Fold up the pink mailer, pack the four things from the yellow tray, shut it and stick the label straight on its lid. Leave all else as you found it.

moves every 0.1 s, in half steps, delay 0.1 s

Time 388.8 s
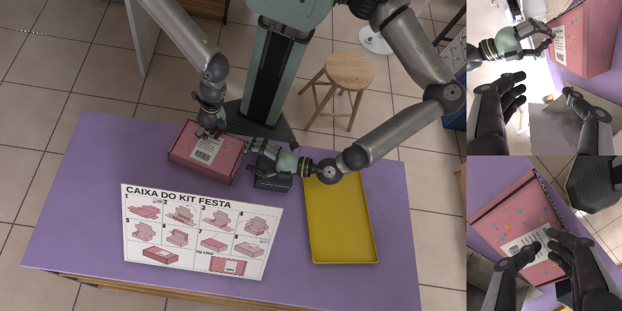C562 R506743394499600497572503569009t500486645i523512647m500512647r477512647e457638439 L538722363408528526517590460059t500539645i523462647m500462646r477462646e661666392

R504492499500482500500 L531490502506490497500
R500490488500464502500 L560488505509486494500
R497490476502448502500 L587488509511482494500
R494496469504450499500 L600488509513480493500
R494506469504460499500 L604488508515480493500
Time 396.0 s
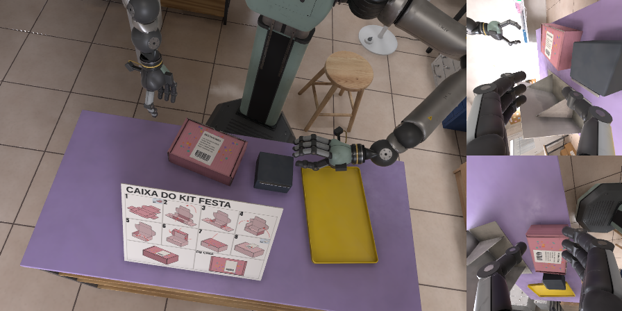C562 R464720406510597480535515592059t500461645i523538647m500538647r477537647e426626484 L575717365406534506533593483060t500539645i523462647m500462646r477462646e688655417

R425490566497496486500e475530603
R455492541498498492500
hold
hold
hold
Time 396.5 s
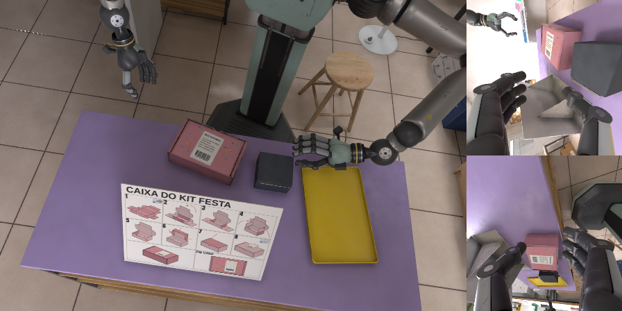C562 R450719418519596478535514593060t500461645i523538647m500538647r477538647e421632505 L574717366406534506533593483060t500539645i523462647m500462646r477462646e687655416

R500500502500500500500
hold
hold
R500498502
hold
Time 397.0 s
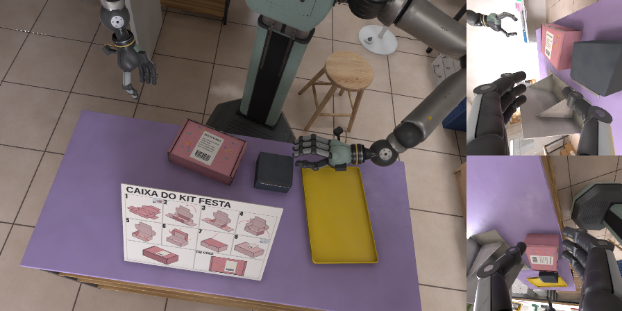C562 R450719418519596478535514593060t500461645i523538647m500538647r477538647e421632505 L574717365406534506533593483060t500539645i523462647m500462646r477462646e688655417

hold
hold
hold
hold
hold
